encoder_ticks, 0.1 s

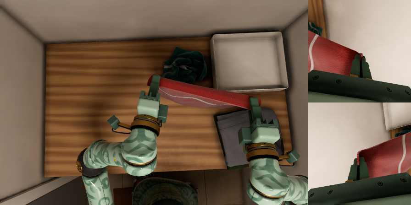R joints 126 16 -56 84 90 -120 -1, 613 -106 1389, 92 8 -39, -39 -4 -92, 3. L joints 114 22 -40 87 86 -125 -6, 636 155 1386, 92 -5 -40, 40 4 91, 3. Torso joints 260. Base. Camera 490 137 2025, 14 2 -99, 15 -99 0
3476,2233,1406,3008,3072,681,2042,3,3349,2303,1594,3036,3022,621,1975,3,260,0,0,2048

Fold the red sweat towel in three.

3477,2234,1406,3008,3072,678,2043,0,3350,2303,1593,3035,3021,618,1976,0,260,0,0,2048
